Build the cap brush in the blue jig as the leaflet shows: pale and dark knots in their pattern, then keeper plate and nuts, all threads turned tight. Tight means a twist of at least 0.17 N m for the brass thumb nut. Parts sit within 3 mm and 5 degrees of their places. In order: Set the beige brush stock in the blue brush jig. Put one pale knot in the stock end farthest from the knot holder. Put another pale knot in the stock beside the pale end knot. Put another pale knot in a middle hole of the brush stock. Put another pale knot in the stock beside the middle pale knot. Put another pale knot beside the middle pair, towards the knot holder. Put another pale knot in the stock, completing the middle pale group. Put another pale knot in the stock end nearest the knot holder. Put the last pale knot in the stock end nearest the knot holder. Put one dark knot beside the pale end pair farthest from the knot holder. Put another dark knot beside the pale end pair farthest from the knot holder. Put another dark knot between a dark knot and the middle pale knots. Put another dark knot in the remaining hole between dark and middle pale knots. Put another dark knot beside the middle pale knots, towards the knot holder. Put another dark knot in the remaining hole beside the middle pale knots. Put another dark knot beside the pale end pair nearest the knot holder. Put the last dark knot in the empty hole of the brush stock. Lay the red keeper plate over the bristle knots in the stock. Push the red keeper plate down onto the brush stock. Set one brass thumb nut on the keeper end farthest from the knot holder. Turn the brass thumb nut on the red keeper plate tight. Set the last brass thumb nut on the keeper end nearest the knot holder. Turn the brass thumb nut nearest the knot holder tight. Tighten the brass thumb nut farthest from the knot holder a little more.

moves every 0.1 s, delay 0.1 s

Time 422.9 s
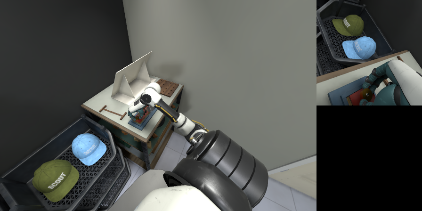C546 R470634357500600500401500488017t515530624i523561625m506561625r490540564l479539558e550616315 E454545

R499500499501502500500i499489497m500489496r500500497
R499499498500507500500t503523492i498488496m500488495r500500497l500500498
R500499498500513500500t503526490i498486495m500487494r500500497l500500498
R500500498500517500500t503523492i498488496m500488495r500500497l500500498
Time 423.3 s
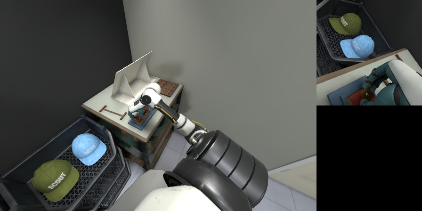C546 R470634357500600500400500497016t513530624i524561625m506561625r490540561l479540555e551617313 E454545

R500500498500518500500t505526490i497487495m499486493l500501498
R500500498500519499500t506529488i497486494m499484492r500501497l500501498
R500500499500517499500t508529488l500501498
R500500499500511500500l500501498
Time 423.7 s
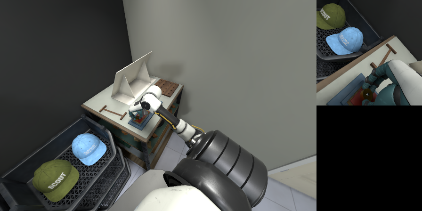C546 R470634357500600500402500522015t510531623i524560624m507561625r490541558l478541553e549621308 E454545

Rt511529488i497487495r499501499
R500499499
hold
Rt512529489r500501499l500500499
R499500499501504499500
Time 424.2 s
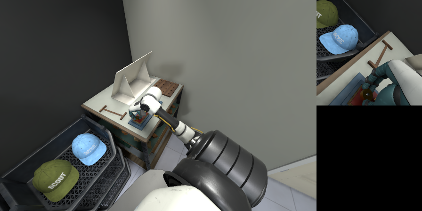C546 R470634357499600500403500525015t510531623i524560625m507562625r490542557l478542551e550622308 E454545

R499500498501509499500t513529488m498483491r500501499
R500499498500510500500
R500500498500507500500
Rt514529488
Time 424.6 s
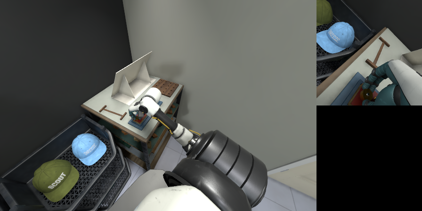C546 R471634357500600500406500534015t510531623i524560625m507562625r490543556l478542551e547624305 E454545

hold
Rt515530488m498482491
R499499498500499500500t512523492i498490496m498486494
R499499498500495500500t504508498i499496499m499495498
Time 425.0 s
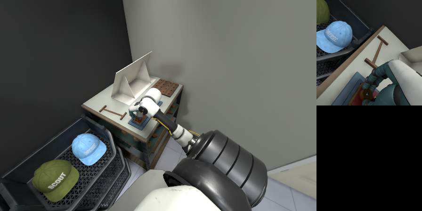C546 R470634357500600500406500535015t510531623i524560625m507561625r490543556l478542551e547624305 E454545

R499500498500491500500t500499500i500501500m500501500
R499500499500489500500t500497500i500503500m501503500
R500500499500489500500t500496500i500504500m501504500
R499500498500493500500
